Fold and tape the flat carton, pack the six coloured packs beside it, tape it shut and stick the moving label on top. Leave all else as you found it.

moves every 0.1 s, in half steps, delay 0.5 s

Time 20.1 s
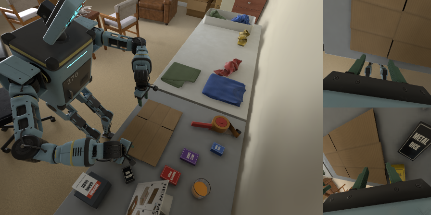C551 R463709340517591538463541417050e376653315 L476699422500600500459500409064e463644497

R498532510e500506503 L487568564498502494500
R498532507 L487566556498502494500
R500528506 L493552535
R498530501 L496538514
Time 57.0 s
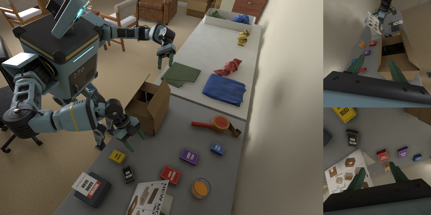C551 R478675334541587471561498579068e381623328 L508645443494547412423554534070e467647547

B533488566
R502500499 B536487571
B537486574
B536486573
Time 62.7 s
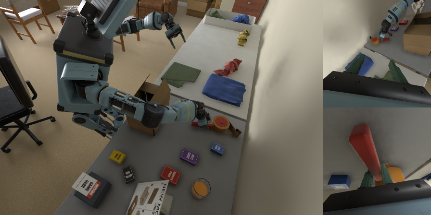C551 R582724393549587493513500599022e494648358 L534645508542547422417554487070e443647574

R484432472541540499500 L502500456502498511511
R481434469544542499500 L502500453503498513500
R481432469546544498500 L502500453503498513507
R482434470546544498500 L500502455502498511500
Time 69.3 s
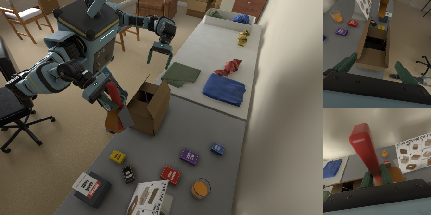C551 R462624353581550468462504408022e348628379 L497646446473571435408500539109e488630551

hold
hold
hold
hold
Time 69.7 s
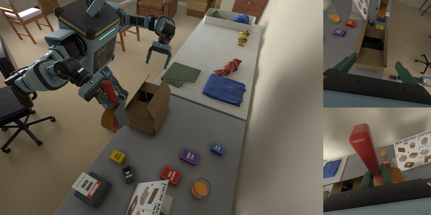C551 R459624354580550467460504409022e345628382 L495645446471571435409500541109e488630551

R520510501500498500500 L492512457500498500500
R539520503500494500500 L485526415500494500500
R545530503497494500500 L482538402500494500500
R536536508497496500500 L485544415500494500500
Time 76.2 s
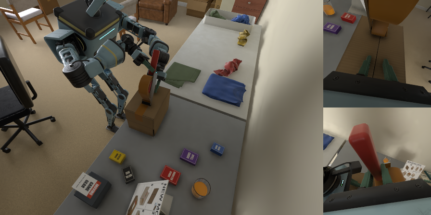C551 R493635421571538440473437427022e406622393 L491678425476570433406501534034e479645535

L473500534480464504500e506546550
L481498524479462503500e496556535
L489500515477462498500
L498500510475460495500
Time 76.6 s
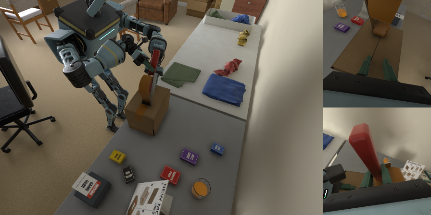C551 R494635421571538440473437428022e406622393 L489674431489564424401502517034e487645549

L502500506472456492500
L507502502472454492500
L508508501474458491500
L508514501478464493500
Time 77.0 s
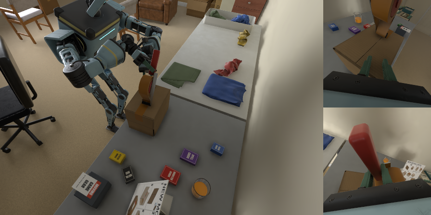C551 R494635421571538440473437428022e406622393 L483674438509552415401501490031e488654560

L507526499486476493500e461546489
R503508500 L506532498492488494500e476528497
R511510519503500500500 L504524499496494495500
R520512544500500500500 L503522500
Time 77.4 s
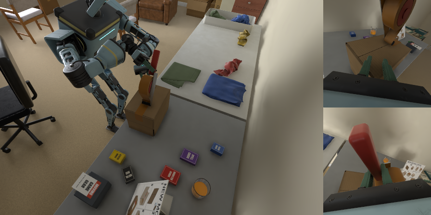C551 R494635421571538440473437428022e406622393 L482674440538534414409501460031e480673559

R526514557498500501500 L504522499
R527514559498500501500e551496541 L504522499
R527514559498500501500e549492545
R525512560501500502500
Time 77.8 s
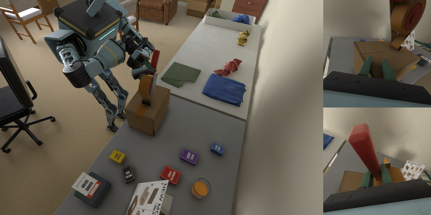C551 R494635421571538440473437427022e407622394 L483677440555520419417500444031e472684556

R525512560501500502500
R527512559498500501500
R527512559498500501500
R526510557500500500500e536500548
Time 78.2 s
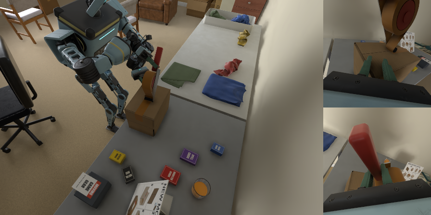C551 R498636432570536438474432431022e417621401 L483677440556518419418501443031e471685556

R524510558500500500500e535498552
R524510558498500501500e533502553
R524510556498500501500e530504553
R523512551496498501500e526502552
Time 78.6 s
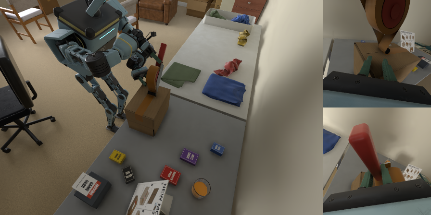C551 R502638445569535437476429434022e427620412 L483677440556517419418501443031e471685556

R521510545496498501500
R518510540496500501500
R517510538494500502500
R516510537494500502500
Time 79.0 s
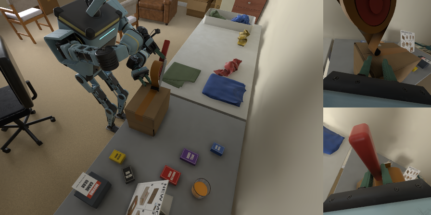C551 R507639458568533435477426437022e435620424 L483677440556517419418501443031e471685556

R513510531494500502500
R511510525490500504500
R510512521490500504500
R507512518490500504500
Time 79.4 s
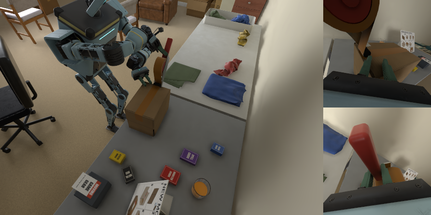C551 R511641469568531433478421442022e440620435 L483677439556517419418501443031e471685556

R505516509490498504500
R502518499490500504500
R499516493490500504500
R498514491491500502500e500498500
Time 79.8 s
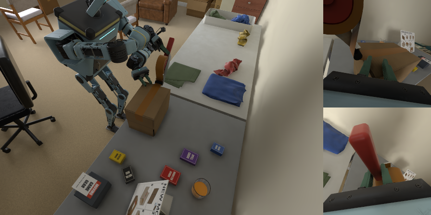C551 R514644476567529432480419445022e443622444 L484677439556517419418501443031e471685556

R496518490e498502491
R497524487e499506493
R498528483
R498528486
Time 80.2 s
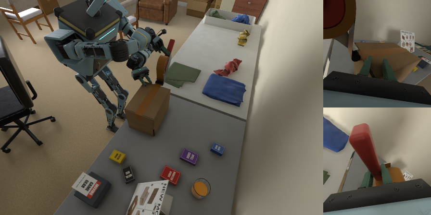C551 R515647478567526430482415450022e444623447 L484677440556517419418501443031e471685556

R498530489
R499530490
R499528490
R498528489
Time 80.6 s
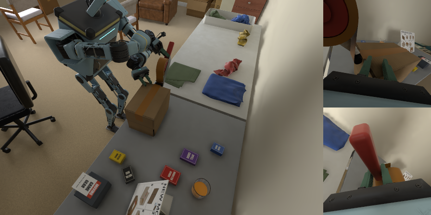C551 R514651477567526431482415451022e444624446 L484677440556517419418501443031e471685556

R499518490
hold
hold
R493482474509500498500
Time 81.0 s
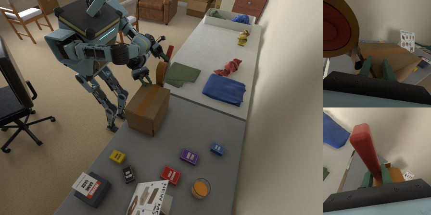C551 R514657477567526431482415451022e444628446 L484677440556517419418501443031e471685556

R486464456523500493500
R483458446531502489500
R483462446528502489500e471488427
R483462446528502489500e467488428
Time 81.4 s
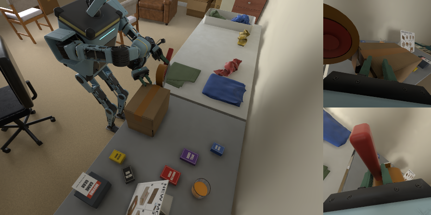C551 R514661476567526430482415451022e444630446 L484677440556517419418501443031e471685556

R484466448525502489500e467492434
R489480462513500494500e476494457
R494494481500500500500
R499498490
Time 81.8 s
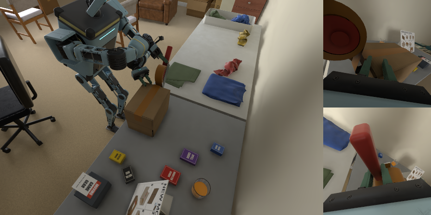C551 R511655470569534436477426436022e441629435 L484677439556517419418501443031e471685556

hold
R500498494
R506490510494500502500
R514476528 L500520500
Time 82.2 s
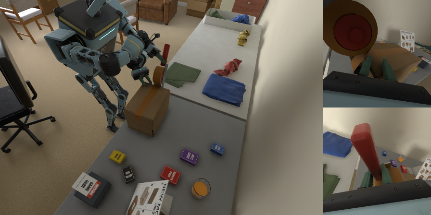C551 R508649461572541445472445422022e435628422 L483677440556517419418501443031e471685556

R517458541498500501500 L495508507
R515446542 L485492513505500506507
R512434535 L465478527
R508430525499500498500e505458527 L445468537501502502523e501502507
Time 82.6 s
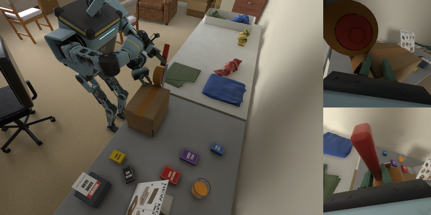C551 R508649461572542444471445422022e435628422 L484677440556517419418501443031e471685556

R503436513e500460516 L428484549e495512512
R501448502497498500500e495468504 L424496553500500500508e485522513
R500474479489488509500e486480478 L440500541
R497496457482478519500e473488447 L461496526
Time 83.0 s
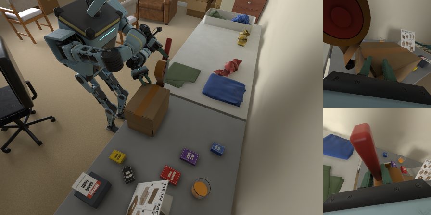C551 R512641469571542444472444422022e438624430 L482677441556520420418500443032e471685556

R496518437474468525500e461498425 L482492510
R497532426469462532500e452506414 L494488502
R496536422466460534500e446500420 L499484498
R494534423466460534500 L500482500
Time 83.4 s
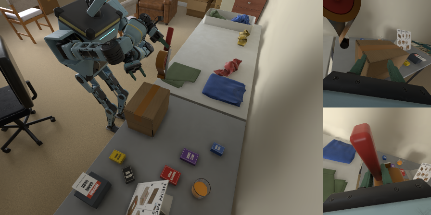C551 R513628472572541444472444422022e439616434 L468673451556520419418500443060e470688559

R493536424466460534500 L498484501
R493540424466460534500 L498486501
R493536422466460534500 L500484500
R491534423466460534500 L500484500
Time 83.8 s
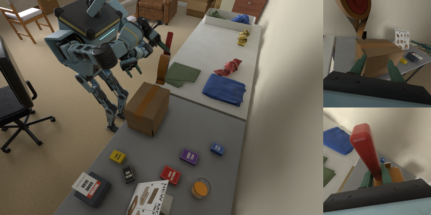C551 R512631460576546454501428430022e431616419 L463671454556520419418500443060e469689559

R491536423465460533500 L500484500
R491536423465460533500 L500484500
R490536421465462533500e465496478 L500484500
R492534420465460533500e473496484 L500484500
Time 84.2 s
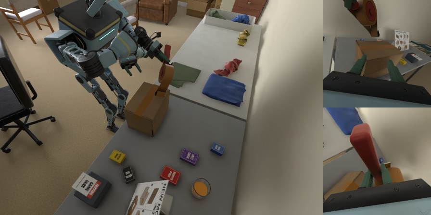C551 R512640443576555465539419455022e419617404 L463667454556520419418500443060e469687557

R492534420465460533500e478500487 L498484501
R489536420465460533500e488502492 L498486501
R490534418464460531500e493502495 L500486500
R490532418464460531500e499502498 L500484500
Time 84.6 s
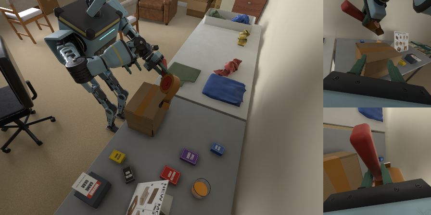C551 R510648426569567474568427491022e409618396 L463663454556520419418500443060e470686556

R489536420465460533500e500504500 L498486501
R489532417465460533500e505502503 L498482501
R490532418465460530500e512504505 L500482500
R491530423467462529500 L500484500
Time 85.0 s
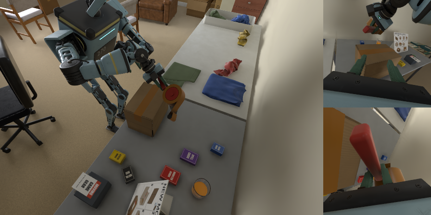C551 R508656409558578477580449530022e404618393 L463660454556520420418500443060e470685554

R493518453479478518500
hold
hold
hold
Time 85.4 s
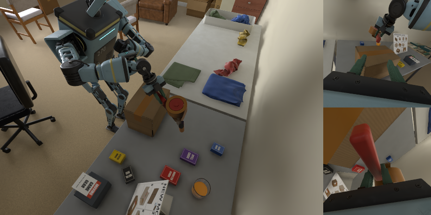C551 R506664391545585473575480563022e405619393 L462657454556520420418500443060e471683552

R500496500499500496500
B501498502
B502494506
L500500500 B503490510
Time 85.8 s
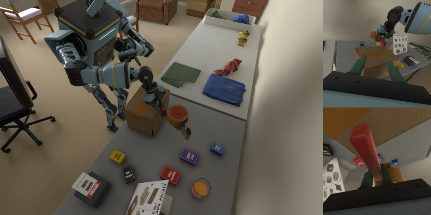C551 R505669380537587468563501577022e407620394 L463655454556520420418500443060e471682552

R500500497 B504487514
B506483517
B507479521
B508476525
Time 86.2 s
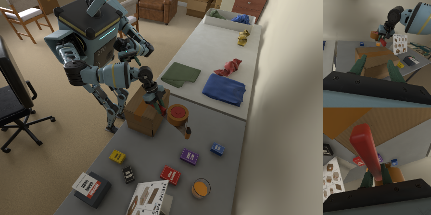C551 R506669380538587468563500577022e407620394 L463654454556520420418500443060e471682551

B509473528
B511470530
B511468532
B512467535
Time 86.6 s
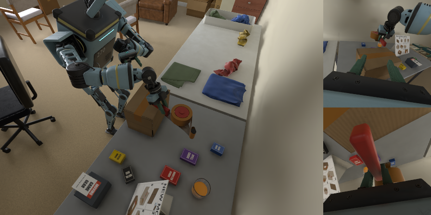C551 R511669380540587470560500580022e412620389 L465654452559520422420500440060e470682550

B513465537
B513463538
B513462539
B513462539
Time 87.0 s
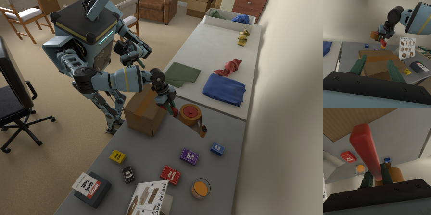C551 R522669379542587473553500585022e422620381 L470654447565520427425500433060e467682545

B514462539
B514463538
B513464538
B512465537
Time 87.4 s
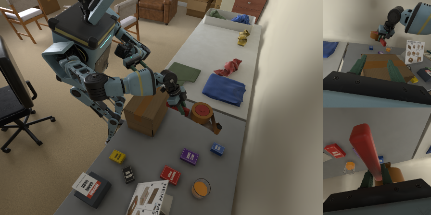C551 R537669380545587478544500590022e438620371 L478654442573520435433500426060e464682539

B512466535
B511468532
B511470530
B509473528
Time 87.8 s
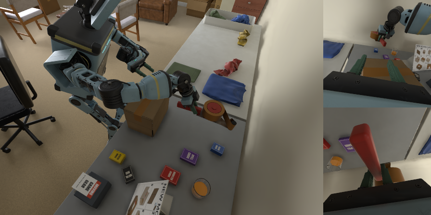C551 R553669383547587483533500594022e456620362 L487654437580520444443500418060e462682532

B508476525
B507480521
B506483518
B505486514
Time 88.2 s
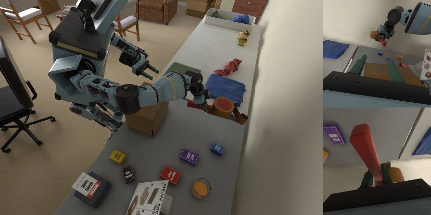C551 R567669387549587489523500597022e472620356 L496654434586520453452500412060e460682526

B503490510
B502494506
hold
hold
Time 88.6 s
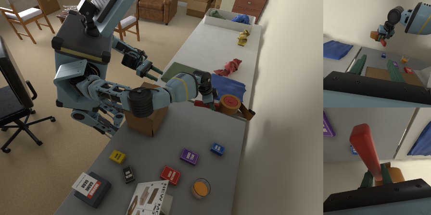C551 R577669391549587492515500599022e485620352 L502654432589520459459500409060e460682521

hold
hold
hold
R500538503
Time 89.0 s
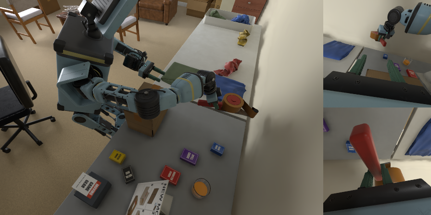C551 R581669393549587494512500599022e490620351 L505655432590520462462500408060e460682519

R500580506
R502598506
R505592506
R502594506500498497500e508536512
